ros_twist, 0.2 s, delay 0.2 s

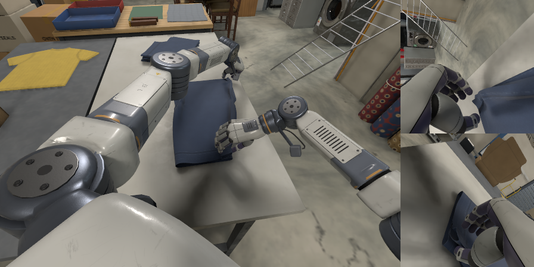R 435 219 38, -13 34 -93, -75 59 32, 32, tips 15 23 124, 21 70 126, 4 71 125, -12 71 122, -28 73 109. L 801 476 38, 15 54 -83, -90 41 11, 33, tips 14 -23 124, 21 -71 125, 4 -70 125, -13 -71 121, -27 -73 109. Base. Head 41 49. Camera 109 51 520, 50 44 -75, 66 -75 0

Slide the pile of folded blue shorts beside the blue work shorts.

right_twist: {linear: {x: 0.012, y: -0.032, z: 0.079}, angular: {x: -0.09, y: -0.11, z: 0.00}}
right_gripper: {position: 0.033}
right_thumb: {thumb_x: 0.000, thumb_y: 0.000, thumb_z: 0.000}
right_index: {index_x: 0.000, index_y: 0.000, index_z: 0.000}
right_middle: {middle_x: 0.000, middle_y: 0.000, middle_z: 0.000}
right_ring: {ring_x: 0.000, ring_y: 0.000, ring_z: 0.000}
right_little: {little_x: 0.000, little_y: 0.000, little_z: 0.000}
left_twist: {linear: {x: -0.015, y: -0.017, z: 0.071}, angular: {x: -0.06, y: -0.06, z: 0.00}}
left_gripper: {position: 0.033}
left_thumb: {thumb_x: 0.000, thumb_y: 0.000, thumb_z: 0.000}
left_index: {index_x: 0.000, index_y: 0.000, index_z: 0.000}
left_middle: {middle_x: 0.000, middle_y: 0.000, middle_z: 0.000}
left_ring: {ring_x: 0.000, ring_y: 0.000, ring_z: 0.000}
left_little: {little_x: 0.000, little_y: 0.000, little_z: 0.000}
cmd_vel: {linear: {x: 0.000, y: 0.000}, angular: {z: 0.00}}
head: {pan: 0.00, tilt: 0.00}
